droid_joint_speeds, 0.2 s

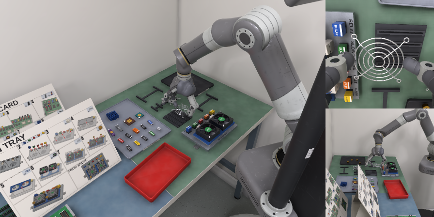R joints -50 28 -28 105 2 58 -30, 532 243 98, 2 1 -100, 88 47 2, 71, tips 0 -50 176, 30 98 175, 0 44 174, -30 96 176. Torso joints 736. Base. Camera -386 576 885, 75 -19 -63, -27 -96 -3

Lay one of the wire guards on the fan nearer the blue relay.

[-0.18, -0.57, -0.10, 0.77, -0.14, -0.30, 0.19, 0.63, 0.000, 0.000, 0.000, 0.000, -0.020, 0.006, 0.000, 0.000, 0.000, 0.000, -0.005, 0.002, 0.000, 0.000, 0.000, 0.00]
